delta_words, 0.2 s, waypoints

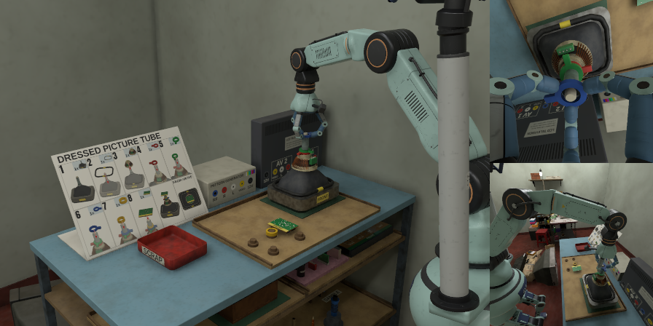R 194 491 1555, 3 100 0, -100 3 5, 32, tips 0 -25 132, 21 12 131, -21 11 132. Base. Camera 722, 0 35 94, 100 0 0

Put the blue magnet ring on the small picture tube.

R down 17 tipaway 0 close 15t500504498i493497497m507496496
